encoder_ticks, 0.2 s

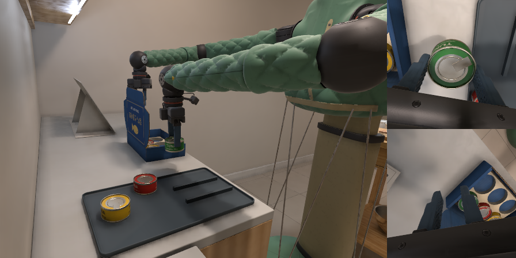R joints 78 58 -87 95 89 -80 -32, 803 -383 1022, -3 12 -99, -93 35 7, 28. L joints 74 32 -91 102 78 -85 73, 725 43 961, -6 0 -100, -4 100 0, 64. Torso joints 821. Base. Camera 904 800 1204, -30 -92 -25, -95 30 5
2933,2705,1053,3131,3059,1142,1679,28,2895,2415,1010,3209,2932,1086,2879,64,821,0,0,2048

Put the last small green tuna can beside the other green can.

2934,2704,1053,3131,3059,1141,1680,28,2885,2362,1019,3201,2939,1082,3061,55,820,0,0,2048
